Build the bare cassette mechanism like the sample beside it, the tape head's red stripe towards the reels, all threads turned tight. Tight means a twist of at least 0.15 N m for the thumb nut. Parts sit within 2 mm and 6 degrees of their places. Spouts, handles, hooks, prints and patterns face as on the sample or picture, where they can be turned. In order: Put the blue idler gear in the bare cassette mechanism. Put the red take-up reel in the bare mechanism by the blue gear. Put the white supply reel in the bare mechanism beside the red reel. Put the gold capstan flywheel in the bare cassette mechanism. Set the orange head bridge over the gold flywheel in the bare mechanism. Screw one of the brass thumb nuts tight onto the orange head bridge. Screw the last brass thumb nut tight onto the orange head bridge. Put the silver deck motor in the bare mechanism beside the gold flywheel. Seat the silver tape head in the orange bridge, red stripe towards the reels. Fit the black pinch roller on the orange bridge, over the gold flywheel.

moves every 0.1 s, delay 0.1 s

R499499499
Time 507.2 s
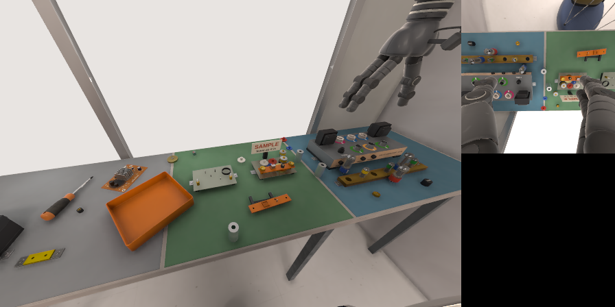C537 R606538362499600500401499484152t500408677i515590678m485590678e645449257 E491537

hold
hold
R499498498
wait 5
Rt500501500i500499500m500499500
R498501499502499501500t500509500i500491500m500491500e506505495
R497504500505497503500t500512500i500488500m500488500e512509488
R496508500508495507500t500511499i500489499m500489499e526520479
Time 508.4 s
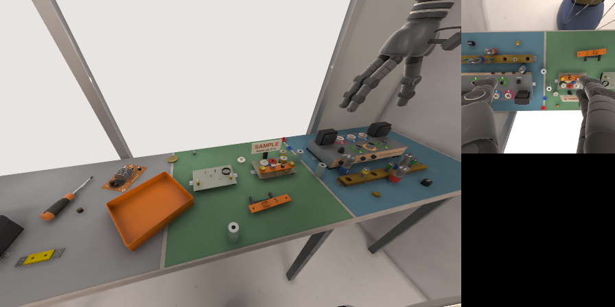C537 R606539362499600501401499483152t500411677i515587679m485587679e645449256 E491537

R496512501511492511500t500508499i500490499m500490499e542537476
R495517503515490513500t500506500i500489500m500489500e549548471
R493520505517489513500t500506500i500488500m500488500e547551466
R491521506518488512500t500506500i500488500m500488500e540548465
R490521507519488512500t500507500i500488500m500488500e533545464
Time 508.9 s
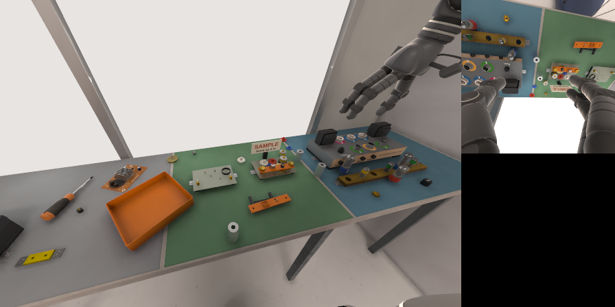C537 R603547364479596520406486467118t500426677i515567678m485567678e663466242 E491537

R489523508521487511500t500508500i500488500m500488500e528542463
R488527509524485510500t500509500i500488500m500488500e522538465
R488530512526484509500t500509500i500488496m500488496e520538472
R488531514526483506500t500509500i500488491m500488491e524546484
R487531515525484502500t500510500i500487484m500487484e525549497
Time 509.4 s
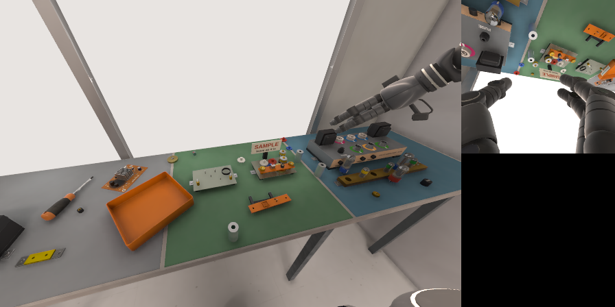C537 R596560371453576545422488439087t500439677i515548677m485548677e676485227 E491537

R487529518523484498500t500510500i500488487m500488487e521539508
R487527520521484493500t500511494i500489492m500489492e511519519
R488524521517485488500t500512488i500491497m500491497e507509527
R489521521513485485500t500512484i500496499m500496499e505508534
R491516520509486484500t500512488i500497500m500497500e504506536
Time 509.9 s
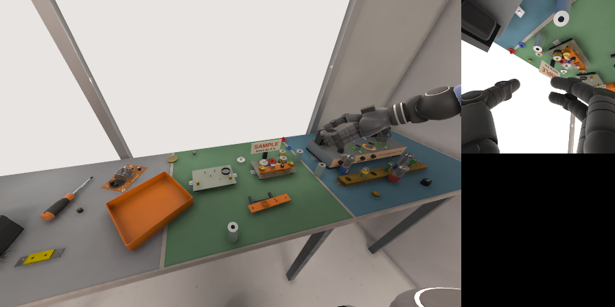C537 R589575381442560555444521420050t500456671i515529661m485529661e684501234 E491537

R492513519507488484500t500509494e501502536
R493509516505489486500t500507498i500499500m500499500e501505533
R494506513502491488500t500498503i500499499m500499499e504514530
R496504511501492489500t500497502i500496498m500496498e503515528
R497504511501493489500t500503499i500500499m500500499e497501527
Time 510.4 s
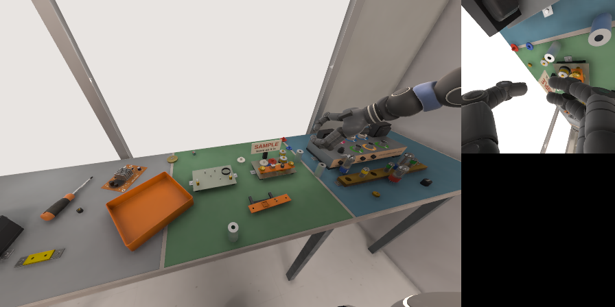C537 R586582391447569550472541413034t500469660i515526660m485526660e685504253 E491537

R496504511501493489500i500501501m500501501e491487526
R495503511500492489500i500502501m500502501e487479526
R495503510499492489500e487481527
R496503510499492490500e485480526
R497502511499492490500e481475525
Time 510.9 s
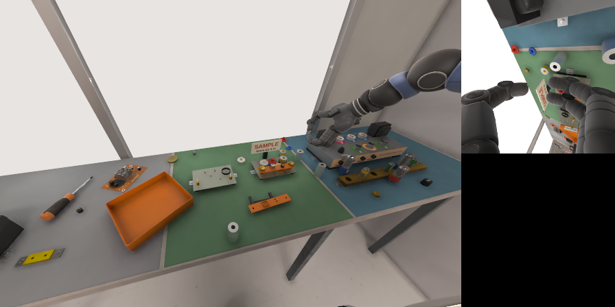C537 R585586397455578543494545411031t500472659i515526660m485526660e680497267 E491537

R496503512498491489500
R495504514497490487500
R494505516496488486500
R494505517495487485500
R495506518493486484500e451468548
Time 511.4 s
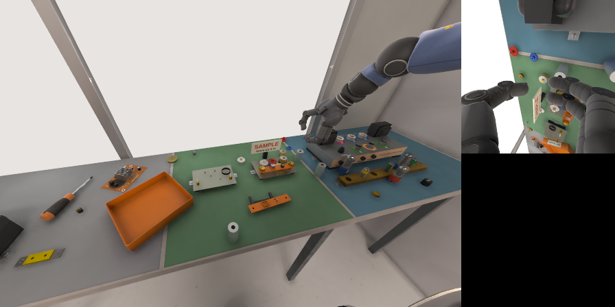C537 R583589404467589532520539410031t500472659i515526660m485526660e663477284 E491537

R495508519492485484500e454481552
R495510520491485484500e458493555
R495511519491485485500e460501555
R494513517491487487500e462505551
R494515515492489490500e466508545
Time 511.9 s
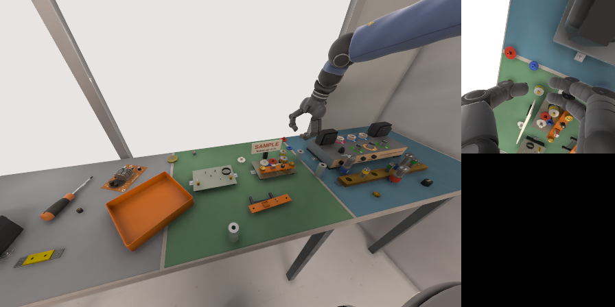C537 R582595414488599511553516416031t500472659i515526660m485526660e639467311 E491537

R495516512494491492500e476514538
R496517509496493495500e488519531
R497518507e500524524
R497516505500499499500e507525518
R498512502e509522512
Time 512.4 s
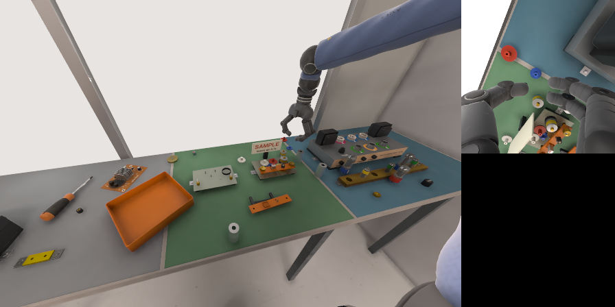C537 R581605420499600500566500424031t500472659i515526660m485526660e629474329 E491537

R498507500e507517508
R498502499e504510505
Re501505504
hold
hold
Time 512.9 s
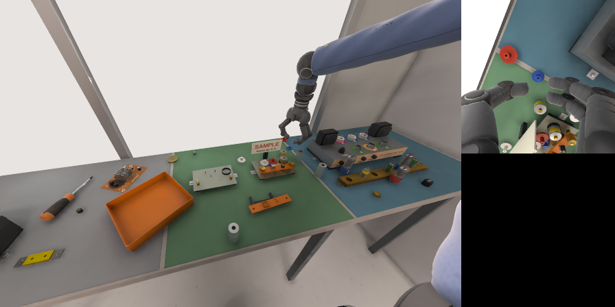C537 R580609421500600500566500425031t500472659i515526660m485526660e632481332 E491537

hold
hold
hold
R499497498
hold
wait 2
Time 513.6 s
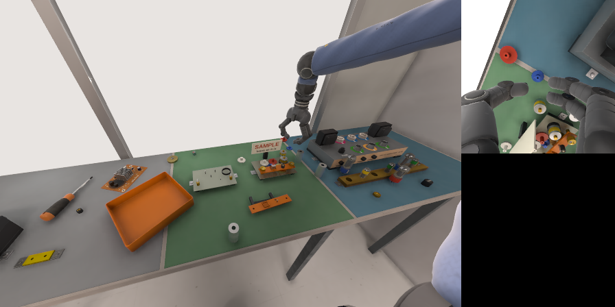C537 R580609421500600500566500425031t500472659i515526660m485526660e632480332 E491537

R500503499
R500509500
R500517500
R499522500
R499521499
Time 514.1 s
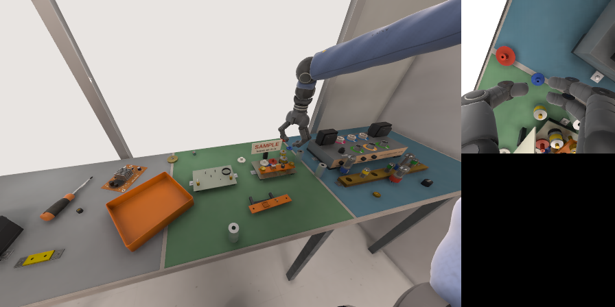C537 R580614421500600500566500425031t500472659i515526660m485526660e632482333 E491537

R499516499
R499509499
R500505498
R500504498
R499503499
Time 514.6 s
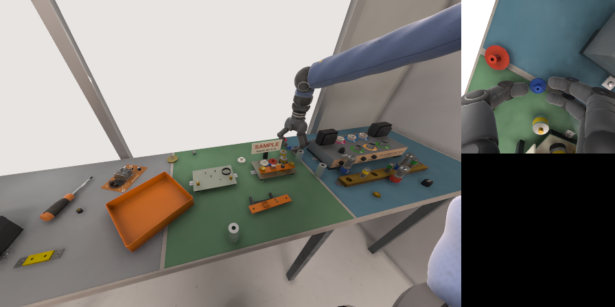C537 R580622421500600500566500424031t500472659i515526660m485526660e632486336 E491537

hold
R499500499
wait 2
R499498499e501505502
R499496499e501504502
Re500503502
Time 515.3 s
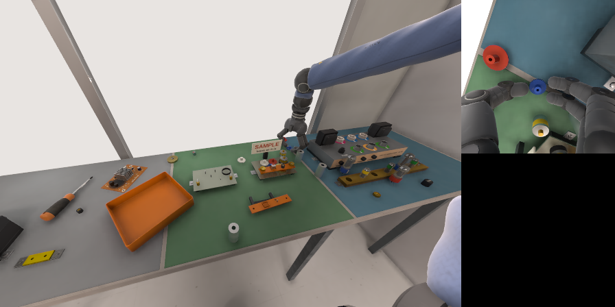C537 R580622421500600500566500425031t500472658i515526660m485526660e632487336 E491537

R499496499
Rt500504500i500496500m500496500
Rt500505500i500495500m500495500
Ri500495500m500495500
Rt500503500i500495500m500495500
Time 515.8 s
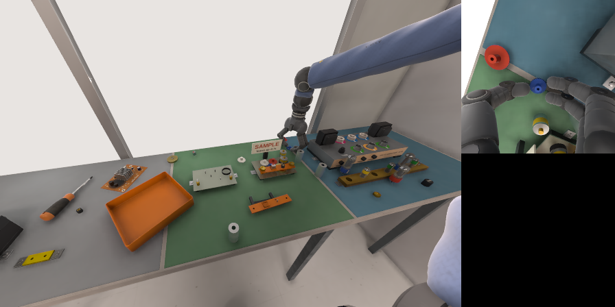C537 R580621421500600500566500425025t500475658i515523660m485523660e632487336 E491537

Rt500503500i500495500m500495500
Rt500498500i500499500m500499500
Rt500501498i500499499m500499499
Rt500502498
Rt500504499i500497499m500497499
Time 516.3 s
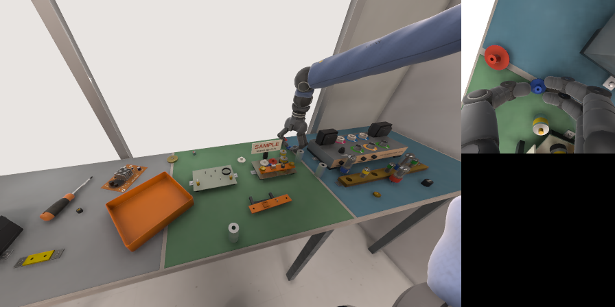C537 R580621421500600500566500424021t500476659i515520660m485519660e632487336 E491537

hold
hold
hold
R499495499
R500491499
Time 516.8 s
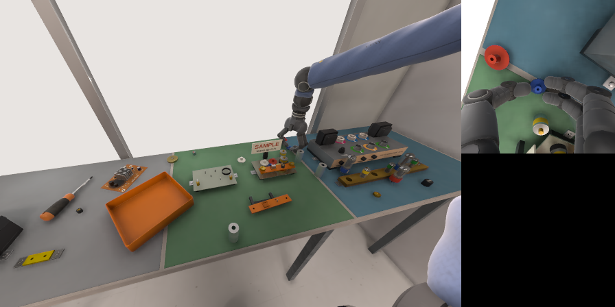C537 R580621421500600500566500424020t500477659i515520660m485519660e632487336 E491537

R500486499
R500482497
R504473491500505499500
R509465483500511499500
R517460472500518500500e526493470
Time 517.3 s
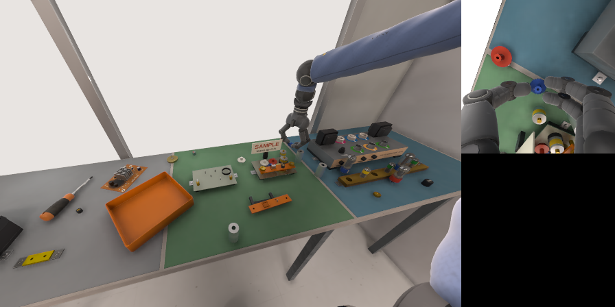C537 R581614420500600500563500423020t500477659i515520660m485519660e633482332 E491537

R523459463500525500500e535497463
R528462458500528500500
R528466457499528500500
R525471460499525499500
R522476465499522499500
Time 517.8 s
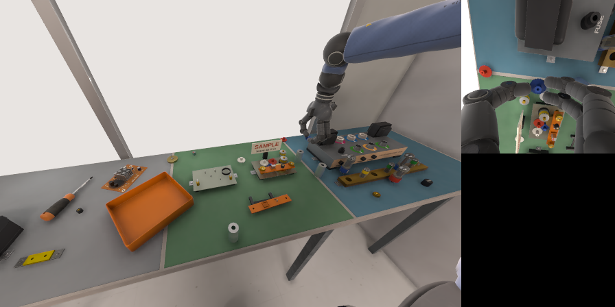C537 R593594402499600501525501403020t500477659i515520660m485519660e651480311 E491537

R518482471499518499500e515499474
R514488477498513500500e507492478
R509493485499509499500e500490485
R505498491499505499500e498493492
R501500495e498497498
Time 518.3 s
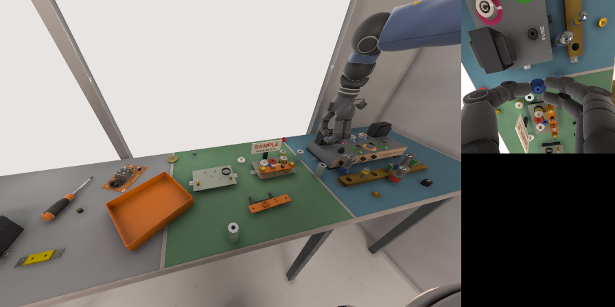C537 R602586388500600501496501400020t500477659i515520660m485519660e658478296 E491537

Re500499501
hold
hold
R499499499500501500500
B498506504
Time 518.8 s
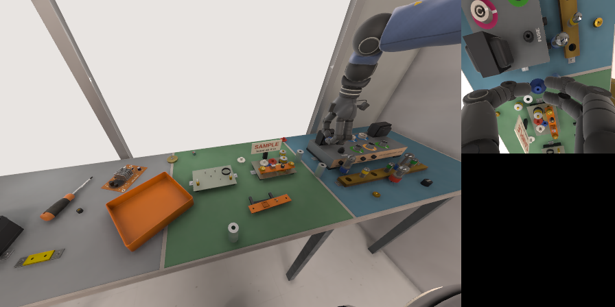C537 R603587387500600500494500400020t500477659i515520660m485519660e658476295 E491537

B495516510
B491528516
B488538522
B485548528
B483555532
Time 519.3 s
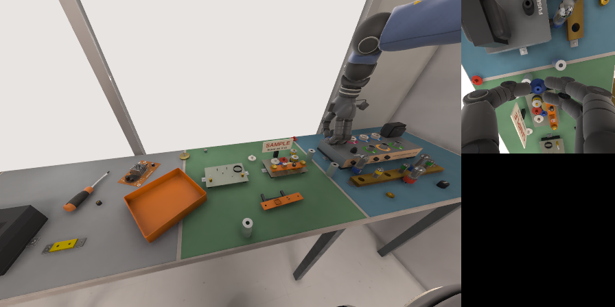C537 R602587387500600500493500400020t500477659i515520660m485519660e656476295 E491537

R500499499 B481559535
B479562537
B479563538
B480561537
B482557534
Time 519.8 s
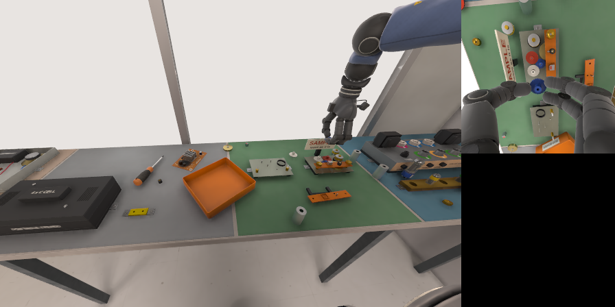C537 R603587387500600500493500400020t500477659i515520660m485519660e658476295 E491537

B484551530
B486542525
B490532519
B494521512
B497510506
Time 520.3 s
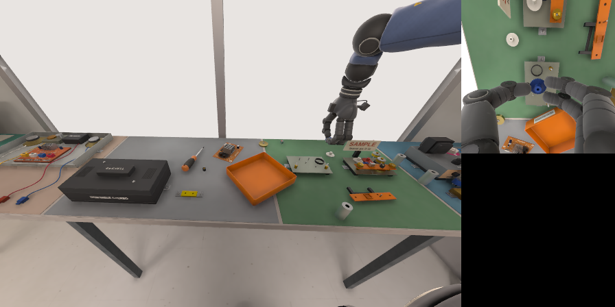C537 R604587387501600500493500400020t500477659i515520660m485519660e659477296 E491537

hold
hold
hold
hold
R498495498e498496499
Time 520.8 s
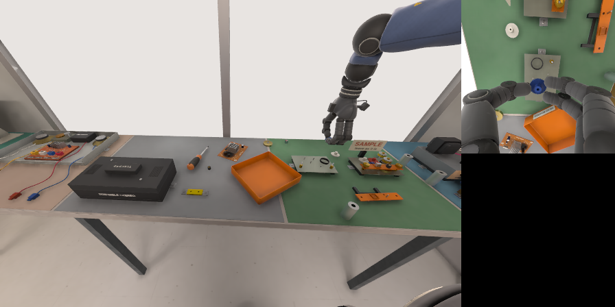C537 R603587387500600500493500400020t500477659i515520660m485519660e657477295 E491537

R499492499e494491497
R499488499e492488496
R498487499e492488496
R495495498e495494500
R492507497
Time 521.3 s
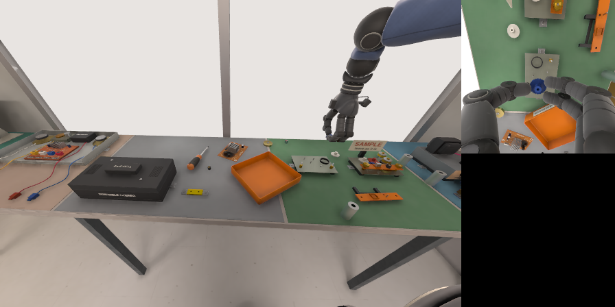C537 R603583387500600500493500400020t500477659i515520660m485519660e654471293 E491537

R488521497
R485531496
R484537495
R484536495501499500500t500504497
R486530495
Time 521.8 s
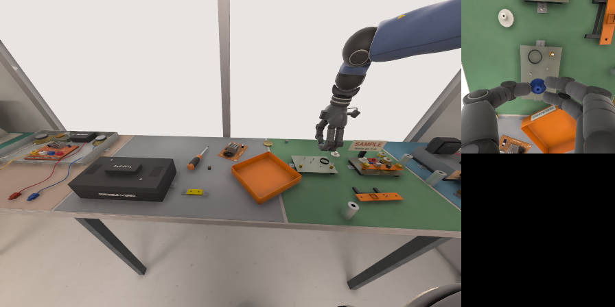C537 R597596386501600499493499400020t500477659i515520660m485519660e653474299 E491537

R490523496
R493515498
R496509499
R498504499
R499501499
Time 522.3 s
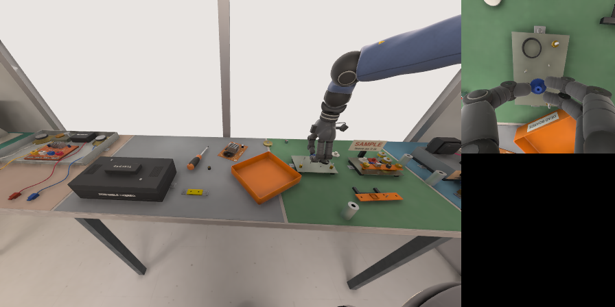C537 R592608385501600500494500400020t500477658i515520660m485519660e653478305 E491537

hold
R499499499
R499500499
hold
hold
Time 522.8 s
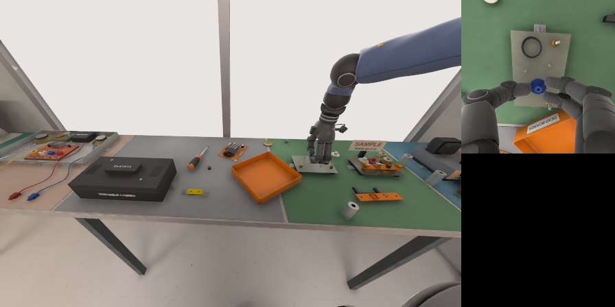C537 R592609385500600500494500400020t500477658i515520660m485519660e653478305 E491537

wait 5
R498498499
hold
hold
hold
R500502500
R500506501
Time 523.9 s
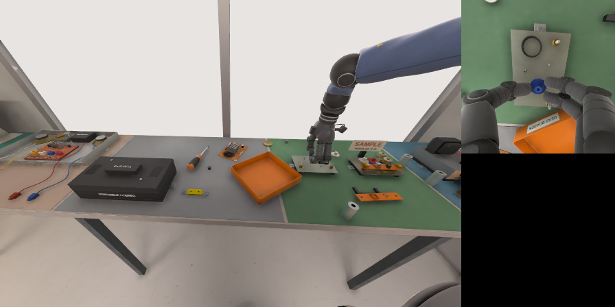C537 R592609385500600500494500400020t500477658i515520660m485519660e653478305 E491537

R499507501
R499506500
R499506499
R499506498
R499506499e505509504
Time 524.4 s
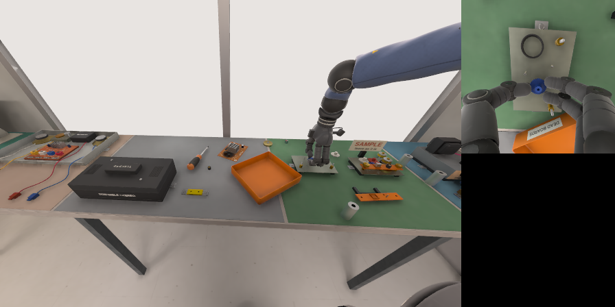C537 R592614385500600500494500400020t500477658i515520660m485519660e653480307 E491537

R499505499
R499506499
R499505499
hold
hold
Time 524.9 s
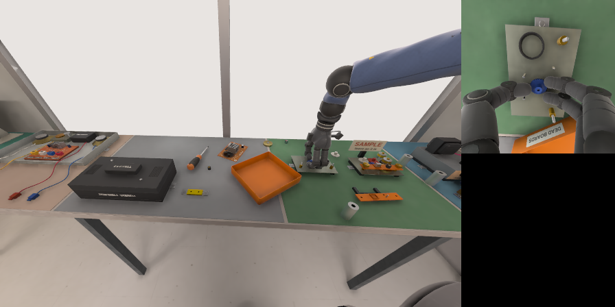C537 R592617385500600500494500400020t500477658i515519660m485519660e654482309 E491537

hold
Rt500502499i500498499m500498499
Rt500501500i500499500m500500501
Rt500498500i500502500m500502500
Rt500497500i500503500m500503500
Rt500496500i500504500m500504500
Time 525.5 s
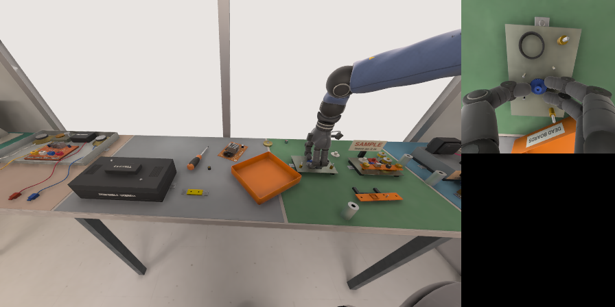C537 R592617385500600500494500400021t500476658i515520660m485520661e654483309 E491537

Rt500498500i500504500m500504500
hold
hold
hold
Rt500501500
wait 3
E491500
E467500
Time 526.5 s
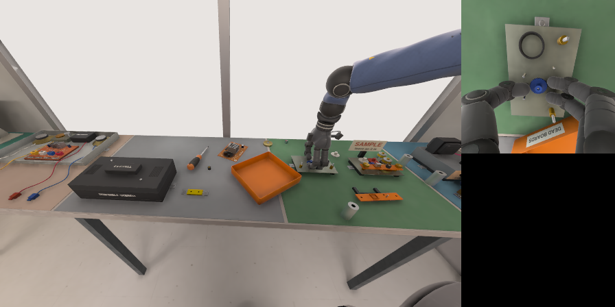C537 R592617385500600500494500400028t500474658i515525661m485525661e654482309 E491537

E435500
E407500
E397500
E408500
E438500
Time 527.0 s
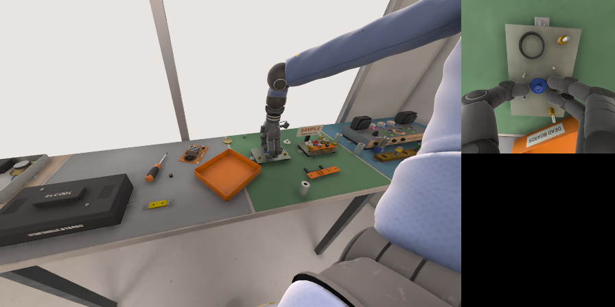C537 R536617407500600500527500404028t500474658i515525661m485525661e619482355 E472537

hold
hold
hold
hold
hold
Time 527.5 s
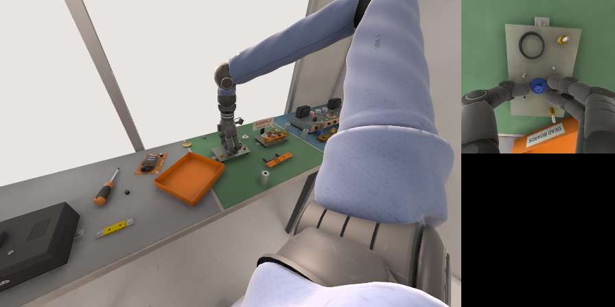C537 R497617410500600500547500412028t500474658i515525661m485525661e590482377 E460537

hold
R500496498
R500492498
R500487499
R500481499t500496500i500504499m500504499
R502471501t500495500
R505461505500502500500
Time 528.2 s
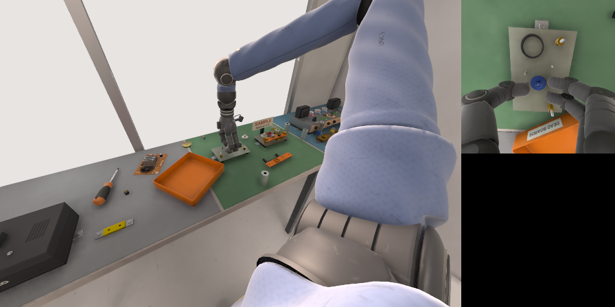C537 R497612410500600500547500412029t500473658i515525660m485525660e591480375 E460537

R512455514500506500500i500502500m500502500
R520456526500510500500
R529466538500515500500
R535478546500519499500e510506499
R538489551500521499500e504505501
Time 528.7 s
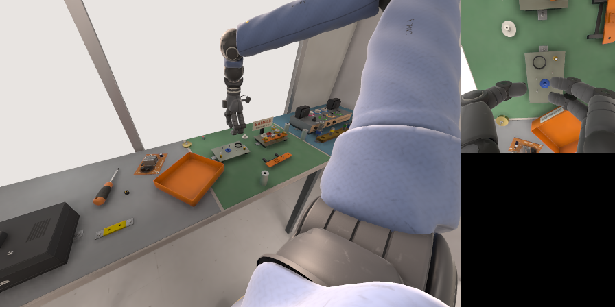C537 R505592422499600500534501406037t500469658i515529660m485529660e597475368 E460537

R539496552500522499500e495497500
R539498551501522499500e493499503
R539498551501522499500
R541500552501522499500
R541500552501523499500
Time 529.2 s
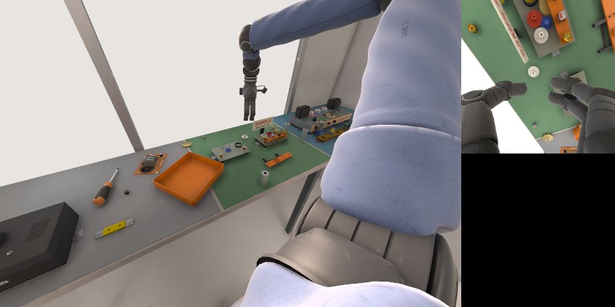C537 R526589449499600499495499400037t500469658i515529660m485529660e598476368 E460537

R539499552502522499500
R539499552502522499500
R539499552501522499500
R539500552501522499500
R539502552501523499500e466518526
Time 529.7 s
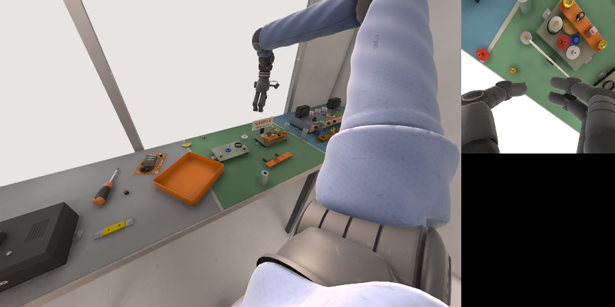C537 R547589478499600499456499410037t500469658i515529660m485529660e590482376 E460537

R539506551501523499500e460520527
R536514548502521499500e459525528
R533523543502520499500e463531528
R525532532502519499500e476536526
R517537521502517499500e490538522
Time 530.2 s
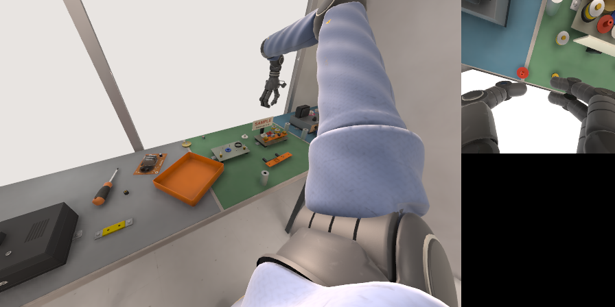C537 R567595504499600499424498435037t500469658i515529660m485529660e571492389 E460537

R511536511502513499500
R506530505502510499500
R502520500501507499500
R500511499501504500500
R499505498501502500500
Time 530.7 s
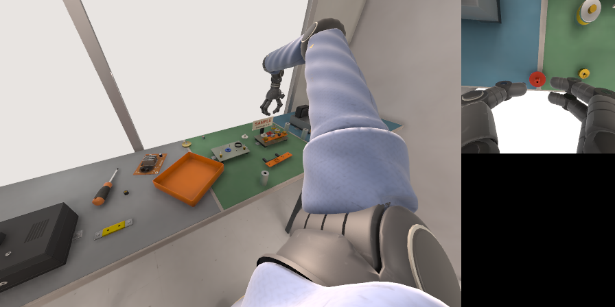C537 R572612511500600500412500453037t500469658i515529660m485529660e570504395 E460537

R500503498
hold
hold
hold
R501503498
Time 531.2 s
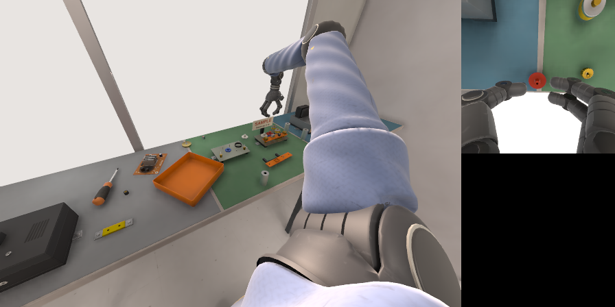C537 R572614511500600500411500455037t500469658i515529660m485529660e571505395 E460537

R502509498
R503514498
R501514499
R500510499
R500505498
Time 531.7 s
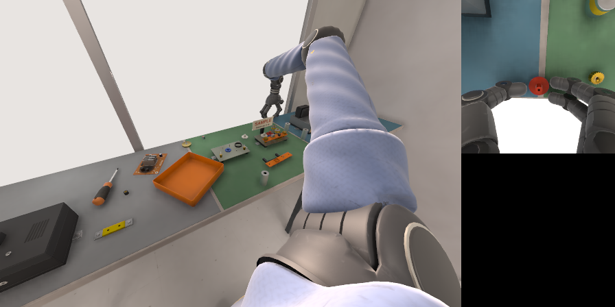C537 R573620511500600500411500455037t500469658i515529660m485529660e572508396 E460537

R501502498
R500499498
R500498498
Rt500505500i500496500m500496500
Rt500506500m500495500
Ri500495500
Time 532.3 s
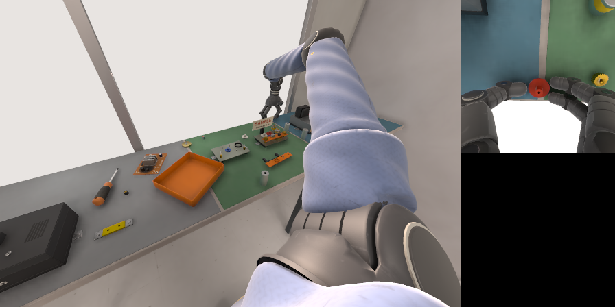C537 R573622511500600500411500455035t500470658i515528660m485528660e573509396 E460537

Rt500503500i500495500m500495500
Rt500497500i500495500m500501500
Rt500499500i500500499m500499500
Rt500501499i500500499m500499499
Ri500502500
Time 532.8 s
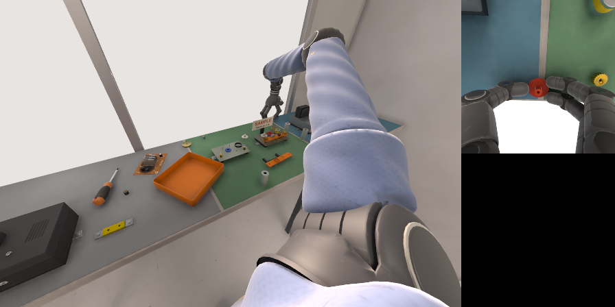C537 R573622511500600500411500455029t500472658i515523660m485525660e573509396 E460537

Ri500499501m500498500
Ri500499500
Rm500498500
hold
Ri500499500
